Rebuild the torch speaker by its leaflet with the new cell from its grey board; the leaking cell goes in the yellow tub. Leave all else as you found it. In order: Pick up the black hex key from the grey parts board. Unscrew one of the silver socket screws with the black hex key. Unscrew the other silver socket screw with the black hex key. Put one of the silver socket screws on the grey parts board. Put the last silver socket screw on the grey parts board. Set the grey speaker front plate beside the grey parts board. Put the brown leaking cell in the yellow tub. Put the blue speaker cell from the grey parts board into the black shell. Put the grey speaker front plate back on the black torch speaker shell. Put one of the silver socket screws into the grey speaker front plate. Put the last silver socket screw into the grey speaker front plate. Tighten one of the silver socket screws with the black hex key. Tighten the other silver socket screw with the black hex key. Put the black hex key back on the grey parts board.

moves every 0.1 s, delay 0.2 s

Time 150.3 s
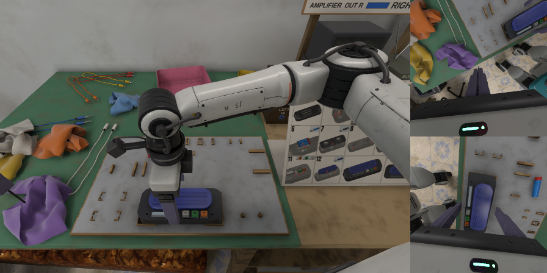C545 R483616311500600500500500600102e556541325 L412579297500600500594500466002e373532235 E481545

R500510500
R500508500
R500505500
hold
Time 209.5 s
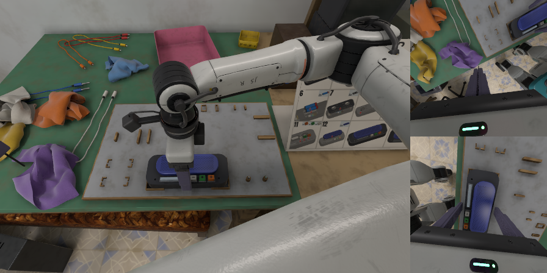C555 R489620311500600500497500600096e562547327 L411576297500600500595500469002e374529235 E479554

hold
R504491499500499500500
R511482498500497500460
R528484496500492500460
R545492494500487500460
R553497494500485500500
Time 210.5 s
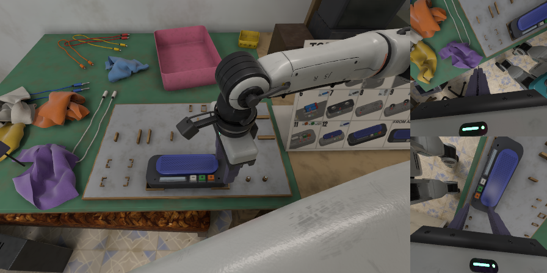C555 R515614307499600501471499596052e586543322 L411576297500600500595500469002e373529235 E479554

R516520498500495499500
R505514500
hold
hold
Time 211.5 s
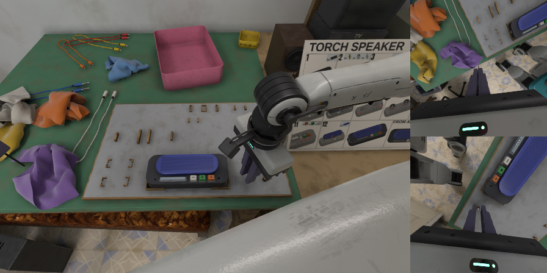C555 R527620306500600500459500591014e602545314 L411576297500600500595500469002e374529235 E479554

R500505500
R500502499
hold
hold
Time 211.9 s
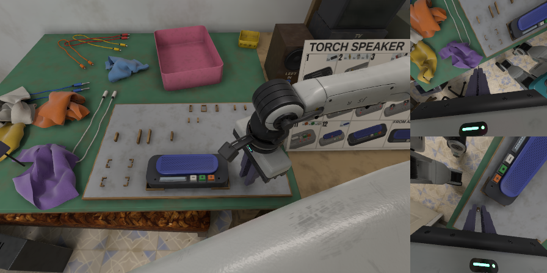C555 R527623306500600500459500591014e601546314 L411576297500600500595500469002e374529235 E479554

R500500500500500500486
hold
hold
hold
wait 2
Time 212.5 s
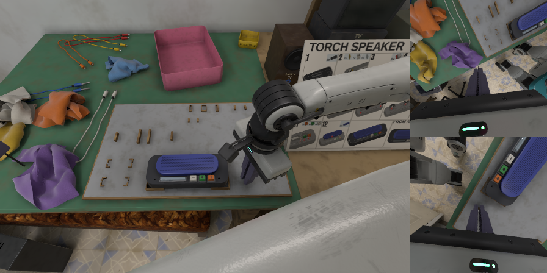C555 R527624305500600500459500591005e601547314 L411576297500600500595500469002e374529235 E479554

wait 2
R500497500
R500494500
R500488500e499492501
R499481500e498489502
R493473500e494487506
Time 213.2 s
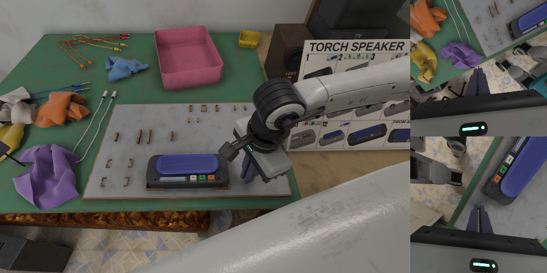C555 R527622305500600500459500591005e601546314 L411576297500600500595500469002e374529235 E479554

R485470499499499500500
R470480498499498499500
R456493498
R449499497500499500500
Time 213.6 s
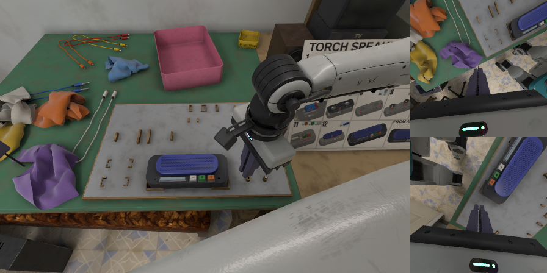C555 R524612305499600500459500591005e598541317 L411576297500600500595500469002e373529235 E479554

R449500497
R450501497501498501500
R450501497
R449500497500499501500e450500503
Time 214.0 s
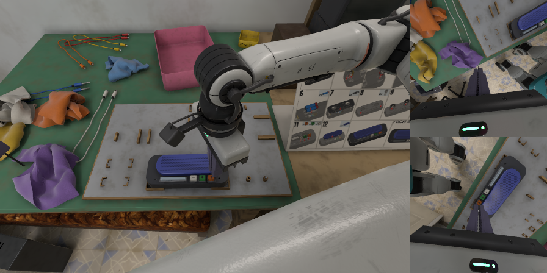C555 R504610304501600499457501590005e575541326 L411576297500600500595500469002e374529235 E479554

R449500497500499501500e450499499
R450501498e453499496
R453503498501499502500
R468509499
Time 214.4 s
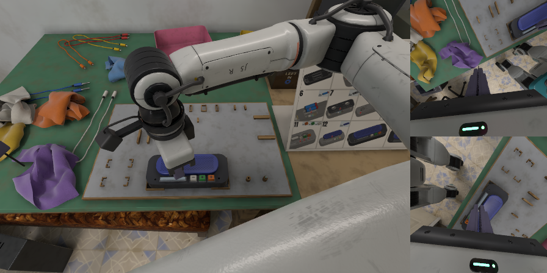C555 R482610303501600499455501589005e552542327 L411576297500600500595500469002e374529235 E479554

R486515500500499501500
R497512501
hold
R500500501
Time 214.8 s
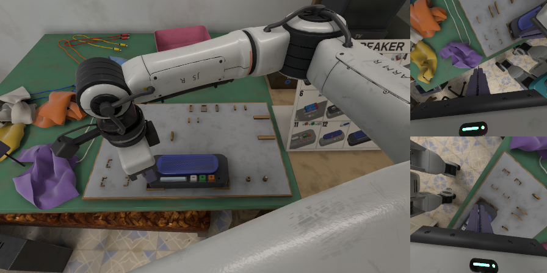C555 R468613302501600500454500589005e539544325 L411576297500600500595500469002e374529235 E479554

hold
hold
R499501501
R499503501
R499504500
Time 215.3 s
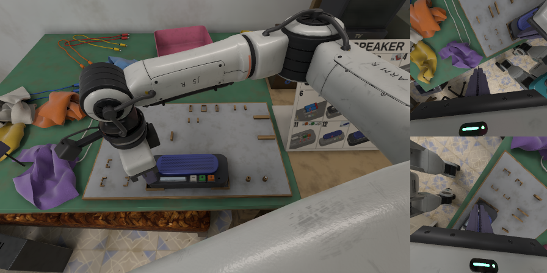C555 R467614302500600500454500589005e539544325 L411576297500600500595500469002e374529235 E479554

R500504499
R500503499
hold
hold
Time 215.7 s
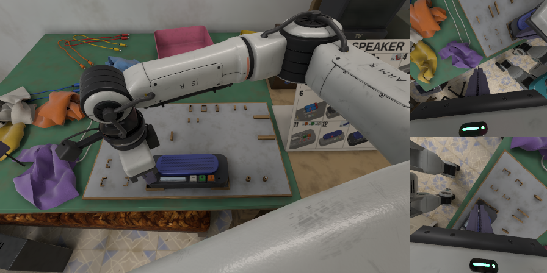C555 R467615302500600500454500589005e539545325 L411576297500600500595500469002e373529235 E479554

R501500499
R501499499
R501500500
R501502500
R500503500
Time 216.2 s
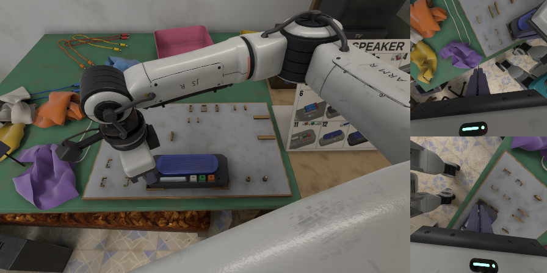C555 R467615302500600500454500589005e539545325 L411576297500600500595500469002e374529235 E479554

hold
hold
hold
R500502500
R500504500
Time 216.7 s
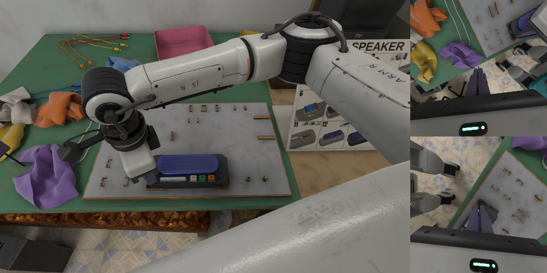C555 R467616302500600500454500589005e539545325 L411576297500600500595500469002e374529235 E479554

hold
R500501500
hold
hold
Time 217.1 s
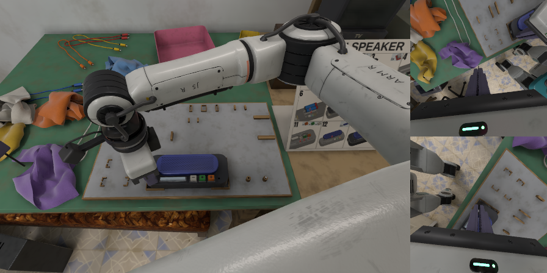C555 R467617302500600500454500589005e539546325 L411576297500600500595500469002e374529235 E479554

R500502500
R500503500500502500500
R500502501500509500500
R499502501500515500500
R499502501500518500500
R499501501500517500500
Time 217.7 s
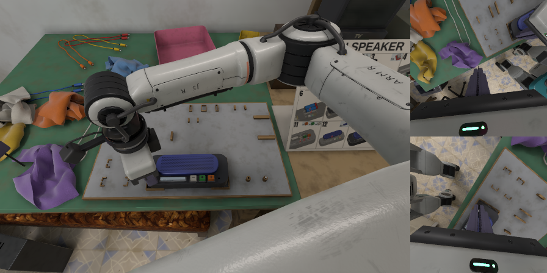C555 R467618302500600500459500591005e539546325 L411576297500600500595500469002e373529235 E479554

R500501501500511500500
hold
hold
R500501500500500500514
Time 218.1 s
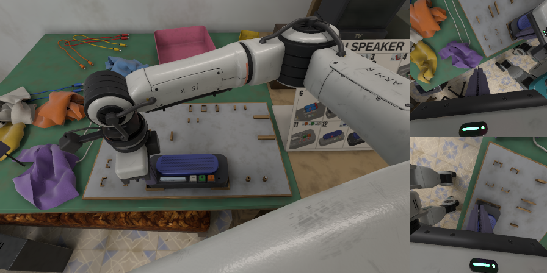C555 R467618302500600500480500598005e539547325 L411576297500600500595500469002e373529235 E479554

R500500500500500500509
hold
hold
hold
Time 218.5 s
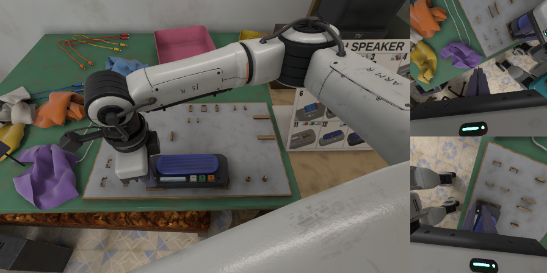C555 R467618302500600500481500598019e539547324 L411576297500600500595500469002e374529235 E479554

hold
hold
hold
R506493501
R514486501500501500500
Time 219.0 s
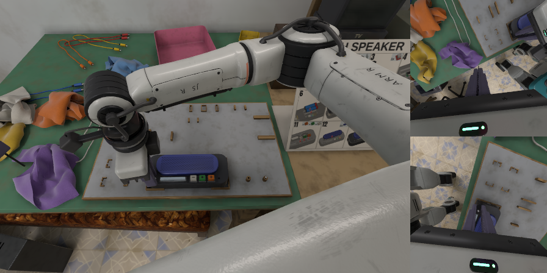C555 R467618302500600500481500598014e539547324 L411576297500600500595500469002e374529235 E479554

R531489502500506500500
R546495502500510500500
R553499502500513500500
R554500502500514500500
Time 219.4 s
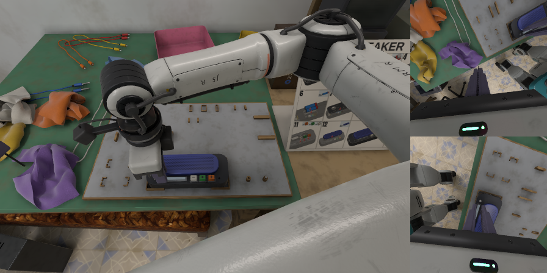C555 R477614303500600500486500599014e546545326 L411576297500600500595500469002e374529235 E479554

R554501502499515499500
R554501502499515499500
R555500502500515499500
R555500502500514499500
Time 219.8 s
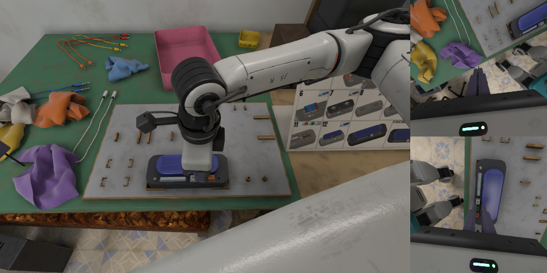C555 R500614304499600500508500600014e569545327 L411576297500600500595500469002e373529235 E479554

R554500502499514499500
R554501502499514499500
R554504502500514499500
R549508502500512499500
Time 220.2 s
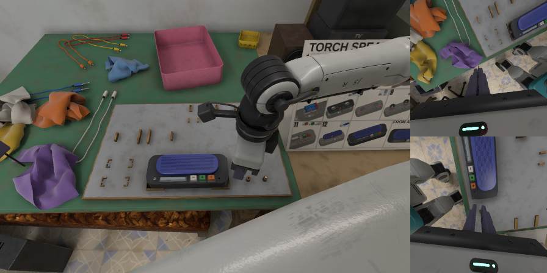C555 R524613305499600500529500596014e595544318 L411576297500600500595500469002e373529235 E479554

R532515501500507499500
R515519500500503499500
R505513500
hold
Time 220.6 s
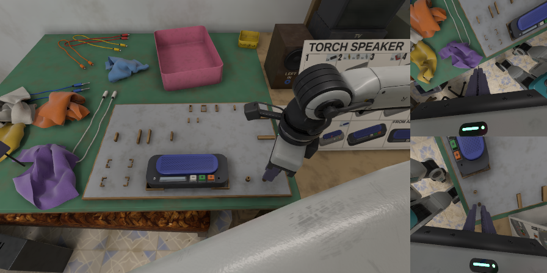C555 R541618306499600500542500591014e615542303 L411576297500600500595500469002e373529235 E479554

hold
hold
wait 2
R500505501
R500509501
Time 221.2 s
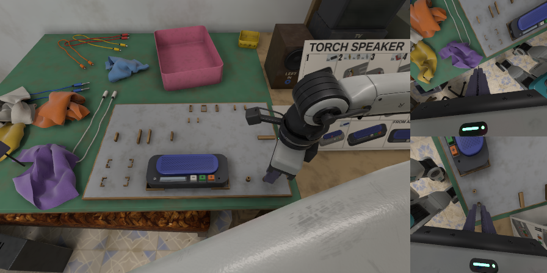C555 R542620306500600500543500590014e616543302 L411576297500600500595500469002e374529235 E479554

R500508500
R500505500
R500503500
hold
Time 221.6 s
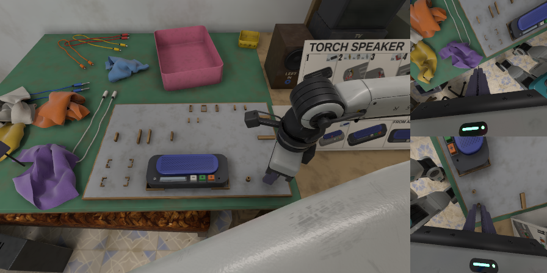C555 R542623306500600500543500590014e616544302 L411576297500600500595500469002e373529235 E479554

hold
R500500500500500500486
hold
hold
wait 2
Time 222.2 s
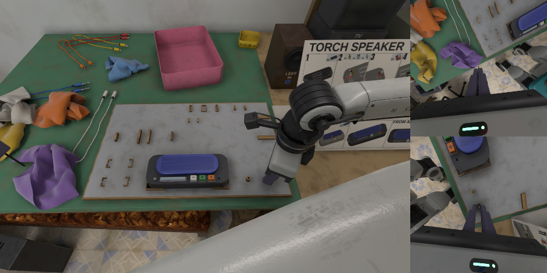C555 R542624306500600500543500590014e616544302 L411576297500600500595500469002e374529235 E479554

hold
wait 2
R500497500
R500493500e499495501
R500485500500497500500e502491500
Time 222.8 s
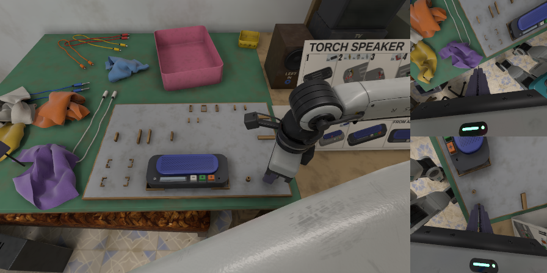C555 R542624306500600500543500590005e616544302 L411576297500600500595500469002e374529235 E479554

R498478500500494500500
R489473499500488500500
R476473498499482500500
R462483498499478499500
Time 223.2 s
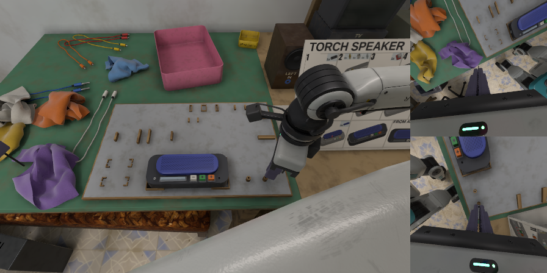C555 R541616306500600501537500593005e616541302 L411576297500600500595500469002e373529235 E479554

R451494498500478499500
R446500497500478500500
R449502496500479501500e445503527
R465509497500486501500e464502516
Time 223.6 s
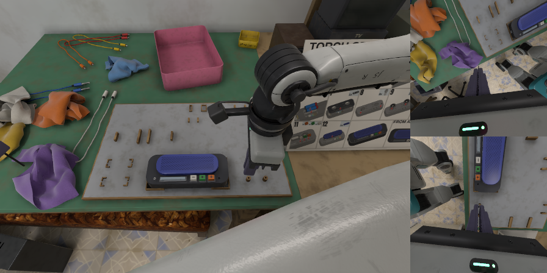C555 R523610305501600500505500600005e600541316 L411576297500600500595500469002e374529235 E479554

R483515499500494502500e485506505
R495512500
R499504500500500501500
hold
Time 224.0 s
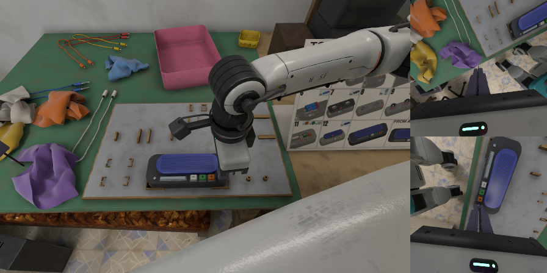C555 R510614304500600500488500599005e583543324 L411576297500600500595500469002e374529235 E479554

hold
hold
hold
R501501500
R501502499
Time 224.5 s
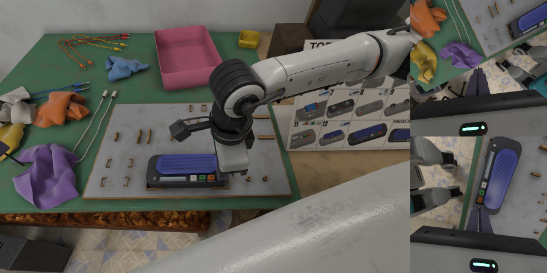C555 R510614304500600500488500599005e583543323 L411576297500600500595500469002e374529235 E479554

R500504499
R500504500
hold
R500501500
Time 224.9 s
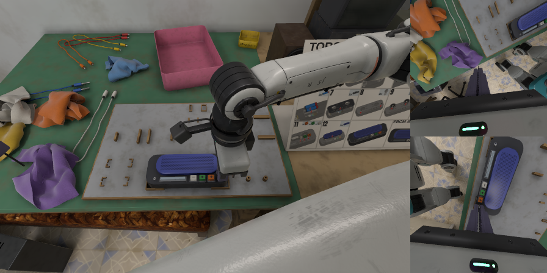C555 R510616304500600500488500599005e583544323 L411576297500600500595500469002e374529235 E479554

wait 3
R499500501
R499502501
R500504500
hold
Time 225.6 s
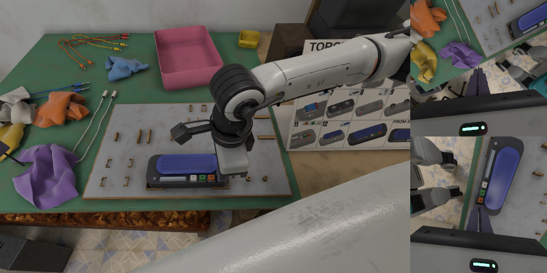C555 R510616304500600500488500599005e583544323 L411576297500600500595500469002e374529235 E479554

hold
hold
R500502500
R500503500500501500500
